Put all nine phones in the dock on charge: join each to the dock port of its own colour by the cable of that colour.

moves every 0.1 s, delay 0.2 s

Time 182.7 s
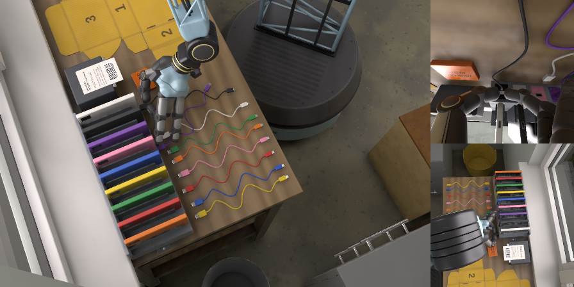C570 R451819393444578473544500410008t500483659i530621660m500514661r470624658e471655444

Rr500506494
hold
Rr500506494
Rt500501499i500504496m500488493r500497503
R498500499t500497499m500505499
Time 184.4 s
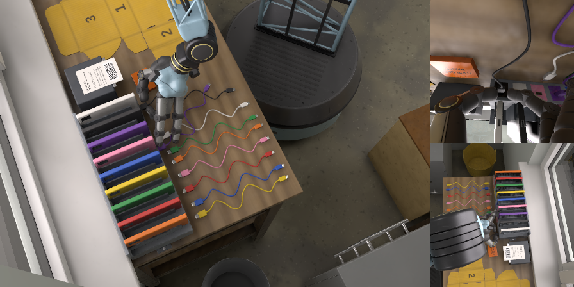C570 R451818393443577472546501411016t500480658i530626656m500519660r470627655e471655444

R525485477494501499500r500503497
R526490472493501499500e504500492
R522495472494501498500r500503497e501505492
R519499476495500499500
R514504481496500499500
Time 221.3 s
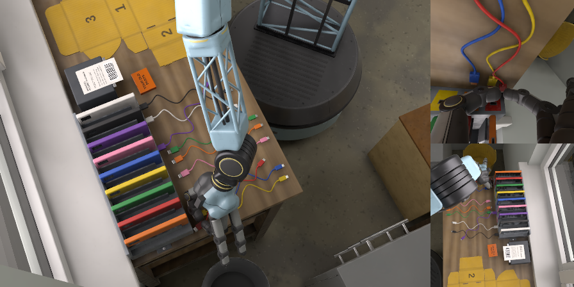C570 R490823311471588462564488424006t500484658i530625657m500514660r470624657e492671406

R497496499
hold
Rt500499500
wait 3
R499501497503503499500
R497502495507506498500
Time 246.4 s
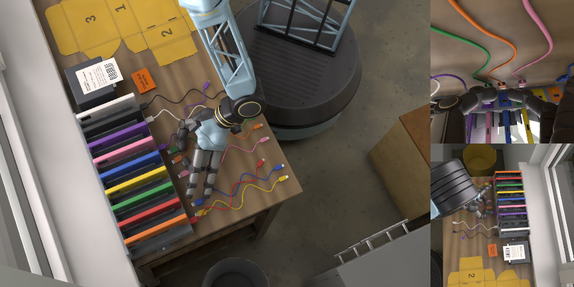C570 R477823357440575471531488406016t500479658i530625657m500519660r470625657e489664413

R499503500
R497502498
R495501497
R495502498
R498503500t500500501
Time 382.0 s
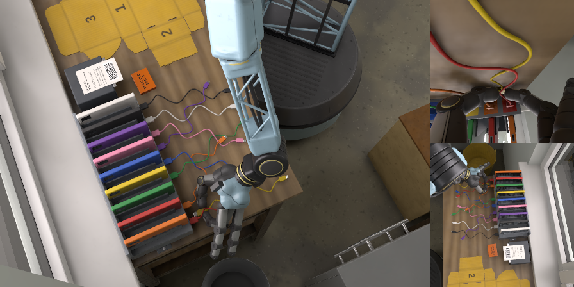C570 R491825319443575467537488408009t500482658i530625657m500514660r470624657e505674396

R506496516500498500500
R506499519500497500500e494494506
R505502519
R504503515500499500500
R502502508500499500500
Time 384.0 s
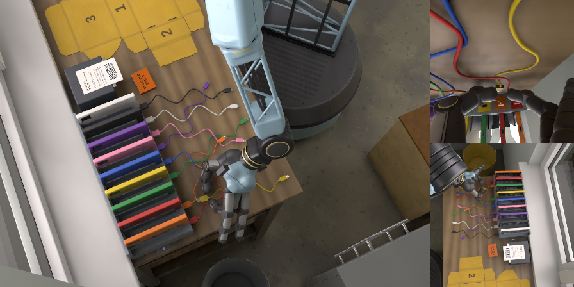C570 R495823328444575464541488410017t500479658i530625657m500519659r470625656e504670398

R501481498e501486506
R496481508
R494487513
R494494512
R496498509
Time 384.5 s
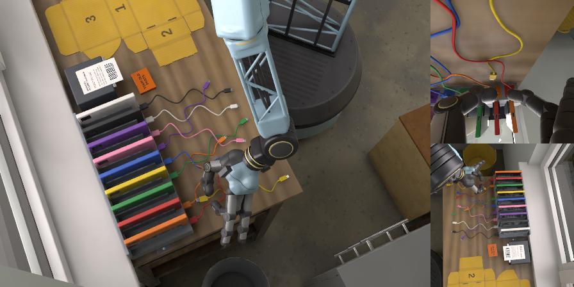C570 R496815326444575464541488410017t500479658i530625657m500519659r470625656e506664400

R498500505
hold
hold
hold
hold
R500502501500503500500
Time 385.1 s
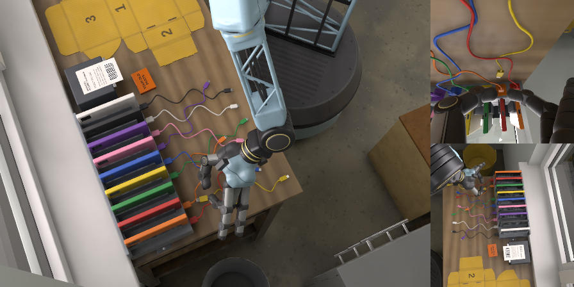C570 R495814329444575464541488410017t500479658i530625657m500519659r470625656e504661402

R499505502500507500500
R499509502500512500500
R499512501500515500500e504518489
R500515498500512500500
R499518496500507500500
R498515495
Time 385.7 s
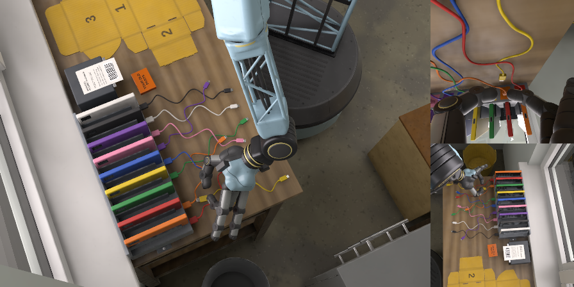C570 R494817330440575473527488405017t500479658i530625657m500519659r470625656e506666399

R498512496
R499508497
R500507499
hold
Rm500500501
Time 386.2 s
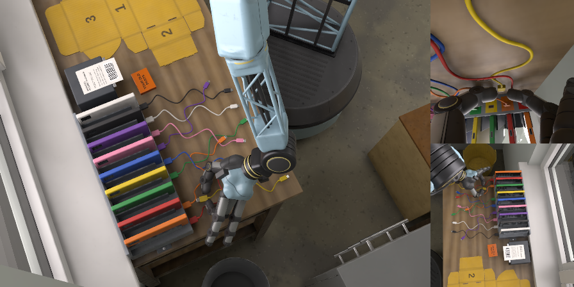C570 R493825328438575477521488403017t500479658i530625657m500519659r470625656e507673395

Rt500500501
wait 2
R500502500
R500503500t500500501
hold
R500503500
hold
Rt500499502
Rt500501501m500498499
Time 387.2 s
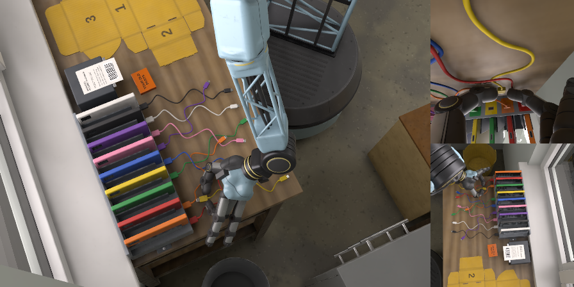C570 R493825328438575477521488403016t500480657i530625657m500519660r470625656e507674395

Rt500504501m500495500
Rm500495500
Rt500504501m500495500
Rt500498501m500499500
Rt500502499i500498501m500493497r500498502
Rt500503498i500497503m500492496r500497503
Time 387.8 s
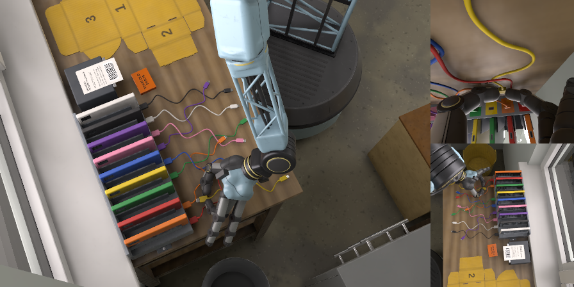C570 R493825328438575477521488403010t500483658i530625657m500515661r470625656e507674395

Rt500502499i500497503m500494497r500497503
Rt500503499i500494505m500493497r500495504
Ri500497503m500493496r500494505
Rt500504499m500492496r500494505
hold
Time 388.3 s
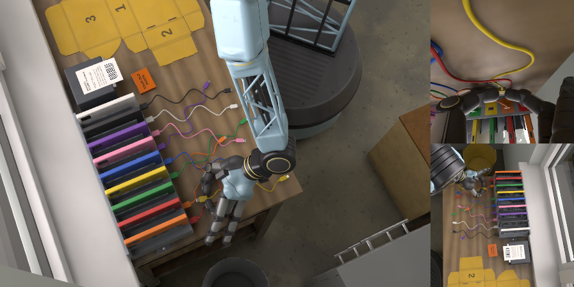C570 R493825328438575477521488403009t500482657i530618663m500515660r470620660e507674395

Rt500505498i500502499m500490495r500496503
hold
Rt500506497m500489494r500497502
Rt500507497i500498502m500488493
Ri500496503m500487493r500498502
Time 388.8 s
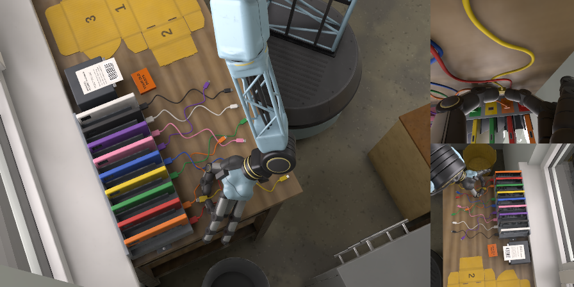C570 R493825328438575477521488403009t500482657i530618663m500514660r470614665e507674395

hold
Rt500508496i500498501m500486492r500497502
Ri500498502m500485492r500499500
Rt500509496i500497502m500484491
Rr500498501
Rt500510495i500499500m500483490r500497502
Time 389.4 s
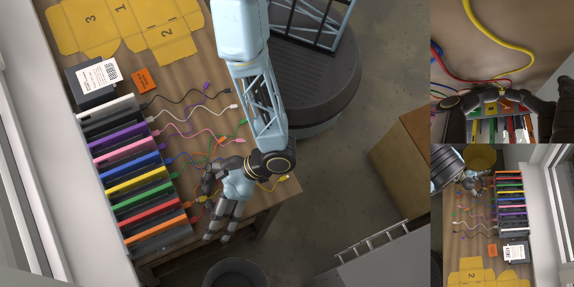C570 R493825328438575477521488403009t500482657i530614666m500514660r470610668e507674395

Ri500498501m500482490
Rt500511494i500496502m500482489r500497502
Ri500495503m500481489
hold
Rt500512494i500497502m500480488r500498501
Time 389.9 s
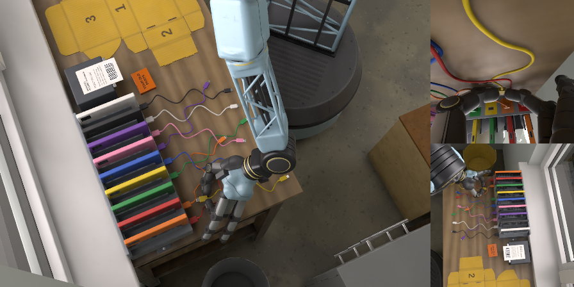C570 R493825328438575477521488403009t500482657i530610668m500514660r470608669e507674395

Rt500513493i500497502m500479487r500497501
hold
Rt500514493i500498501m500477486r500498501
Ri500508495r500508496
Ri500517488r500516489
Rr500517488
Ri500514489r500515488
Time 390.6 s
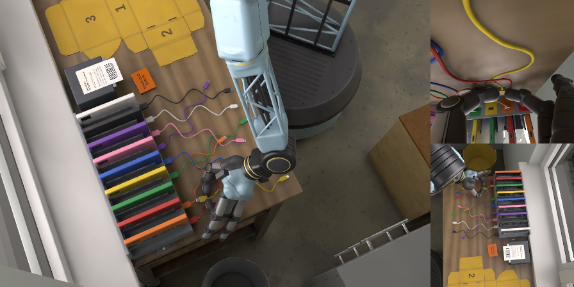C570 R493825328438575477521488403009t500483657i530608669m500514660r470608669e507674395

Ri500509493
hold
hold
hold
hold
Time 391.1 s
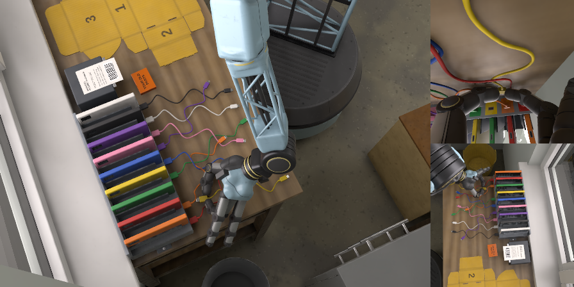C570 R493825328438575477521488403009t500483657i530626656m500514660r470626656e507674395

hold
R504498502
R509493505
R511483509502496500500e501482506
R507475512505493500500e500473511
R495473513507490501500e497469516
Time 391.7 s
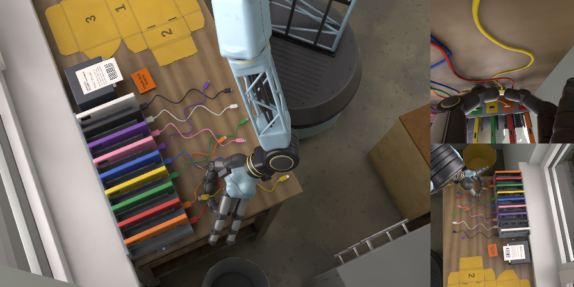C570 R496824329438575477522488403008t500482658i530625657m500514660r470626656e507672395

R485479512508489501500
R477489510508490500500
R474499508506492500500
R477507503503495500500
R482511500
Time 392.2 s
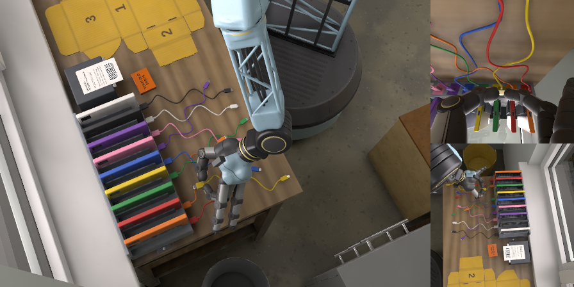C570 R490814335442578476539500408008t500482659i530625657m500514660r470626656e505660402

R489511498e492511500
R494508498
R497504498
R498501498
R499500499
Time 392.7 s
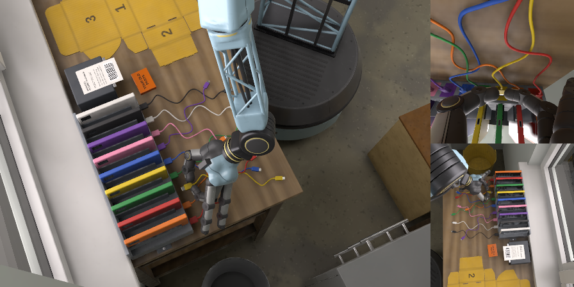C570 R483818335443578475541501409008t500482659i530625657m500514660r470626656e501663403

hold
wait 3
R498499500501500500500
R497499499
R496499499
R497500499
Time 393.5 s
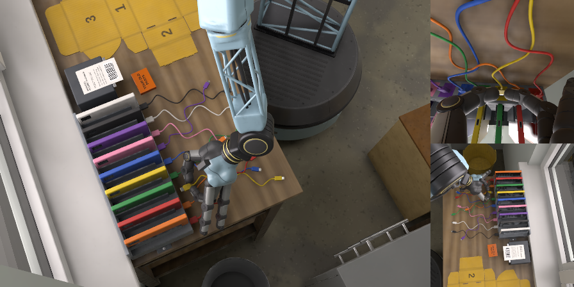C570 R483818335443578475541502409008t500482659i530625657m500514660r470626656e501663403

hold
hold
hold
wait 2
R500500500499500500500
R499501500498500499500
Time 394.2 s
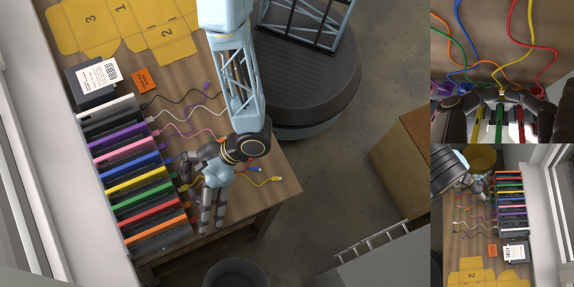C570 R481818334443578476541502409008t500482659i530625657m500514660r470626656e501663403

R498501499498500499500
hold
R498501499
R498501499
R497501499
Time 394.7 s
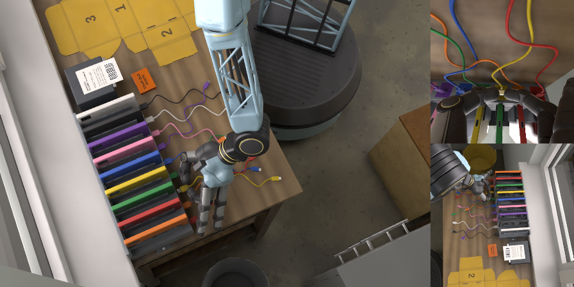C570 R481819334443578474541500409008t500482659i530625657m500514660r470626656e500663404

R497500499
R497500499
R497500499
R496500498
R500500500
hold
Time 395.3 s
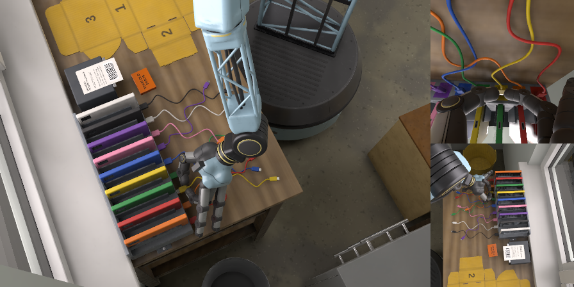C570 R480819333443578474541500409008t500482659i530625657m500513660r470626656e500664404

hold
hold
hold
hold
R498500499
R497500499
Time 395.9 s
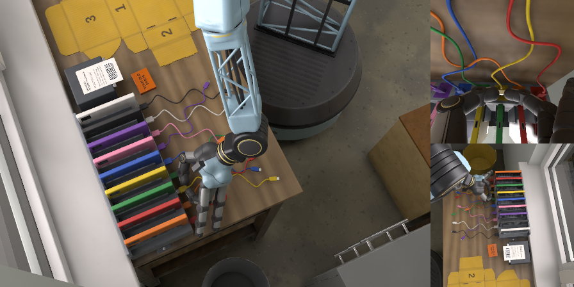C570 R480819333443578474541500409008t500482659i530625657m500513660r470626656e500664404

R497500499
hold
R497500498
hold
hold
R495500498
R494499497
R494499497
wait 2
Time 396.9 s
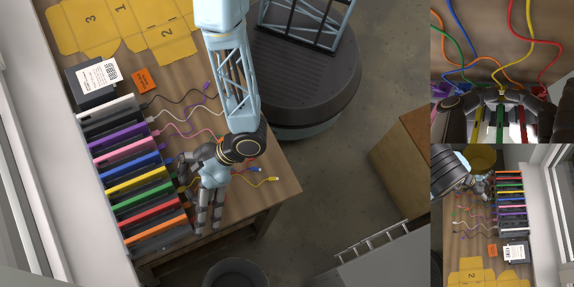C570 R479819333443578474541500409008t500482659i530625657m500513660r470626656e500664404

hold
R497500499
R495500498
hold
hold
R497500499
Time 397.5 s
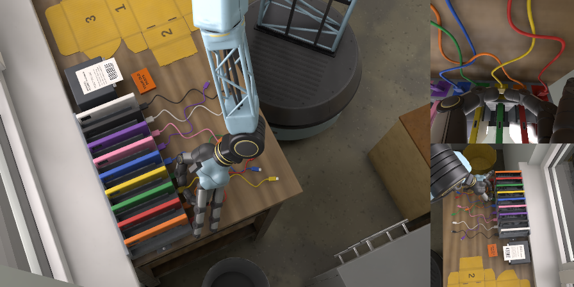C570 R478819333443578474541500409008t500482659i530625657m500513660r470626656e500664404

hold
Rt500505498i500499500m500495498r500498502
Rt500512493i500497503m500484490r500493506
Rt500519488i500494505m500474482
Rt500521487i500492506m500470479r500493506
Ri500492506r500492506
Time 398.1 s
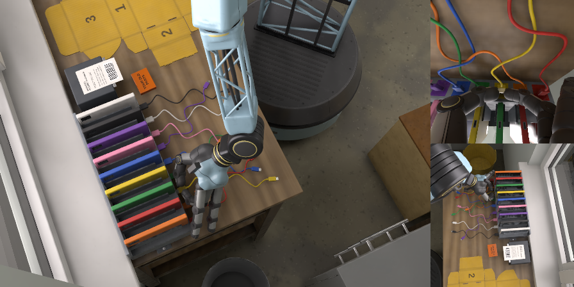C570 R478819332443578474541500409008t500482659i530621660m500513660r470624658e499664404

Rt500521486i500494504r500492506
Ri500498501r500492506
Rr500492506
hold
Ri500507495r500507494
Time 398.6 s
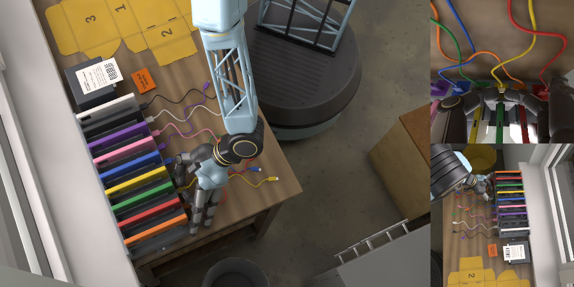C570 R478819332443578474541500409008t500482659i530606672m500513661r470617663e499664404

Ri500507495r500515486
Rr500515486
Ri500507495m500470478r500509491
Rr500499501
Rr500495505
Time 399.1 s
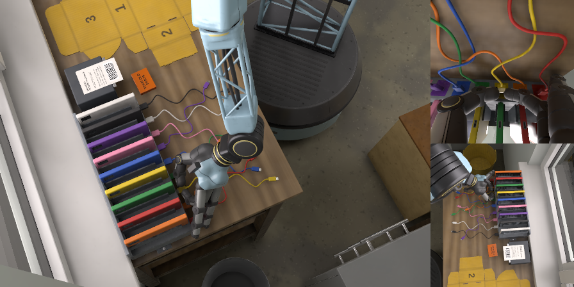C570 R478819332443578474541500409008t500482659i530604673m500513661r470629653e499664404

Ri500507495
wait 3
R496500499
R494500498
hold
hold
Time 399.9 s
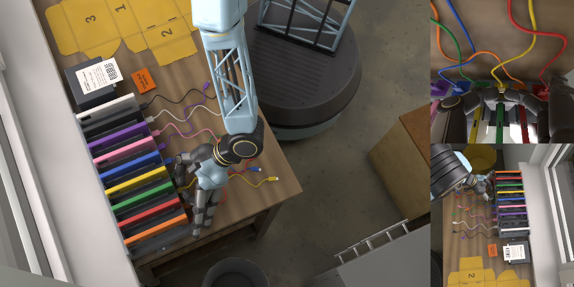C570 R478819332443578474541500409008t500482659i530606671m500513661r470626655e499664404

hold
R493500497
R491500497
hold
R492500497
R492500497
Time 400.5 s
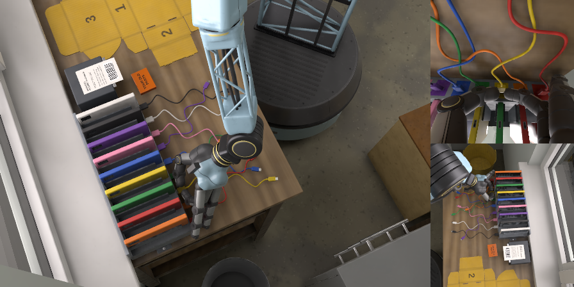C570 R477819332444578474541500409008t500482659i530607671m500513661r470626655e499664404

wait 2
R490500496
R488500496
hold
Ri500507495
hold
